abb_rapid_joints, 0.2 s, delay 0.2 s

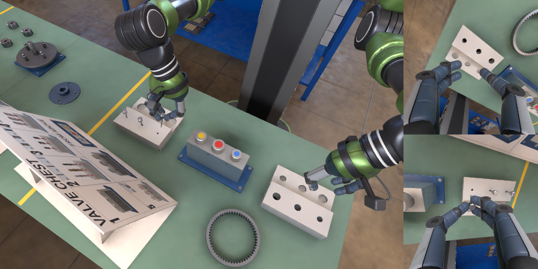R joints -5 10 95 30 -102 90, 536 -152 970, 11 -17 -98, 18 -97 18, 2, tips 0 -11 146, 12 8 147, -12 8 147. L joints 13 8 102 36 -95 115, 528 265 1002, -1 3 -100, 51 -86 -3, 33, tips 0 25 146, 12 -24 147, -12 -24 147. Torso joints 775. Base. Camera 832 112 1490, -48 -24 -84, -50 87 4
T_ROB_R: MoveAbsJ [-5.0,9.9,94.5,30.3,-101.9,89.6], vmax, fine, tool0;
T_ROB_R: g_MoveTo 2.0;
T_ROB_R: Set_thumb [0.0,-11.2,145.7];
T_ROB_R: Set_index [11.5,8.0,147.0];
T_ROB_R: Set_middle [-11.5,7.9,146.9];
T_ROB_L: MoveAbsJ [13.4,7.5,101.9,36.2,-94.8,114.8], vmax, fine, tool0;
T_ROB_L: g_MoveTo 32.6;
T_ROB_L: Set_thumb [0.0,25.2,145.5];
T_ROB_L: Set_index [11.5,-24.5,146.9];
T_ROB_L: Set_middle [-11.5,-24.4,146.7];
Set_torso [775.4];
Set_base [0.0,0.0,0.0];

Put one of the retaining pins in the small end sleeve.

T_ROB_R: MoveAbsJ [-25.3,-5.9,110.3,6.0,-91.9,80.4], vmax, fine, tool0;
T_ROB_R: g_MoveTo 0.0;
T_ROB_R: Set_thumb [0.0,-7.2,144.4];
T_ROB_R: Set_index [11.5,5.2,145.8];
T_ROB_R: Set_middle [-11.5,4.7,145.7];
T_ROB_L: MoveAbsJ [13.4,7.6,101.8,36.2,-94.7,114.8], vmax, fine, tool0;
T_ROB_L: Set_thumb [0.0,25.8,145.6];
T_ROB_L: Set_index [11.5,-24.6,146.8];
T_ROB_L: Set_middle [-11.5,-24.5,146.7];
